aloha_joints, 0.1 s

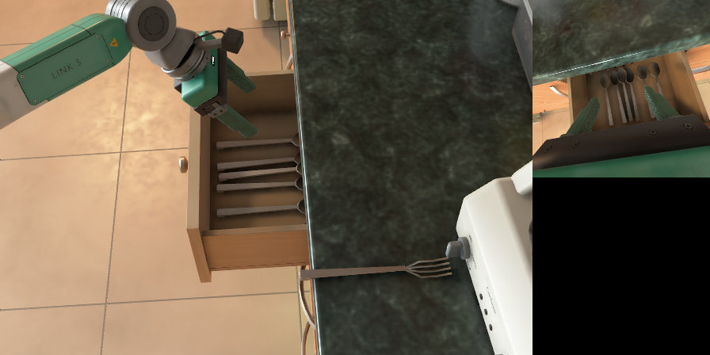R joints -19 -24 -20 109 -31 -61 -135, 283 192 179, 57 0 -82, 0 -100 0, 80. Torso joints 410. Camera 326 -555 1015, -2 59 -81, 100 -4 -5
[-0.338, -0.412, -0.348, 1.903, -0.549, -1.056, -2.352, 0.73, 0.410]

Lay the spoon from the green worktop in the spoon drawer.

[-0.364, -0.539, -0.396, 2.035, -0.750, -1.001, -2.247, 0.80, 0.411]
